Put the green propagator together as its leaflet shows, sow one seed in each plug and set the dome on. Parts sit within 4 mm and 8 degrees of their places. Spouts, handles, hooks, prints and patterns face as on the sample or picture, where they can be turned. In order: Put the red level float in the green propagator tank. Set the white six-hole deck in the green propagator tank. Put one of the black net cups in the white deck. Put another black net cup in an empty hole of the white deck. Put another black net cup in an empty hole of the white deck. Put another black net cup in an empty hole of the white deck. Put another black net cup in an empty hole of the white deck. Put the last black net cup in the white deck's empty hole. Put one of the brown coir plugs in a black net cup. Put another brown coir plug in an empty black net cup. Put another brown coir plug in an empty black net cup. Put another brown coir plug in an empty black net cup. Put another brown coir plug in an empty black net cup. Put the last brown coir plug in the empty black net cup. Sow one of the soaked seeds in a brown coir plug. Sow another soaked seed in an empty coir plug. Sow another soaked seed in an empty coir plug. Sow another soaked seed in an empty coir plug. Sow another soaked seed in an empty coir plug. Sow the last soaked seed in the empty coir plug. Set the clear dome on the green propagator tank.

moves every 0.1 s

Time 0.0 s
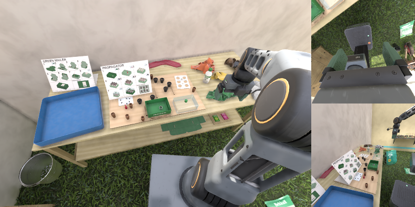C554 R579619343500600500600500495094e546537271

hold
B500500504
B499500511
B498500516
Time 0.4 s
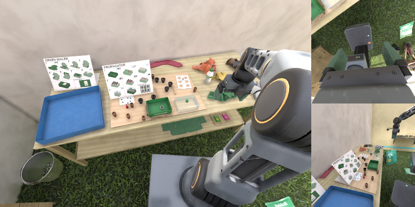C554 R579619343500600500600500495094e546537271

B498500513
B499500510
B499500513
B499500515
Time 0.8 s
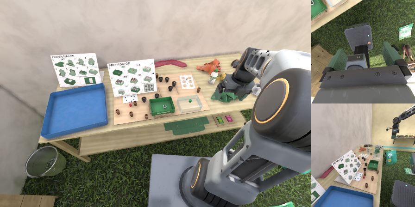C554 R579619343500600500600500495094e546537271

B501500511
B506500514
B513500528
R499500501 B520501547
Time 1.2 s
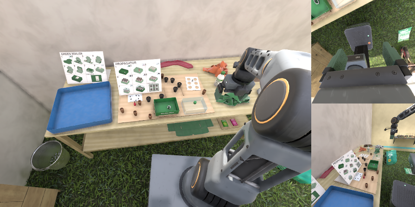C554 R579619343500600500600500495094e547537270

B525501559
R499500501 B528502564
B528502561
B524501554
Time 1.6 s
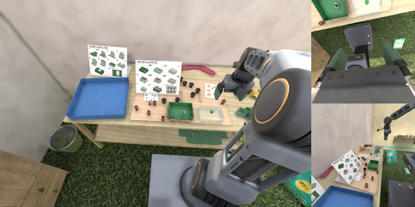C554 R579619343500600500600500495094e547537269

B518501539
B510500523
R501500499 B507500506
B514500495
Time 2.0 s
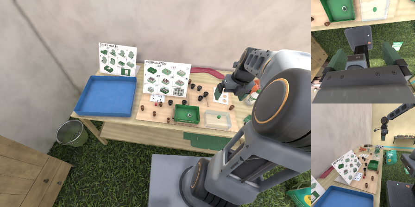C554 R579619343500600500600500495094e546537271

B528500490
B542500487
B551499484
B555499483
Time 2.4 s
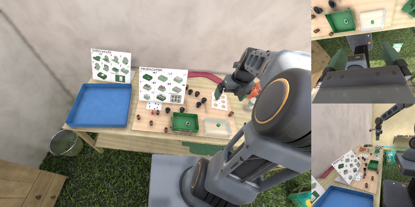C554 R579619343500600500600500495094e546537268

B552499485
B543500489
B530500492
B514500496
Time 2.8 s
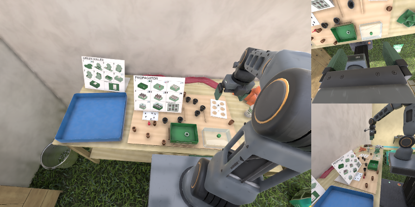C554 R579619343500600500600500495094e546537270

hold
hold
hold
hold
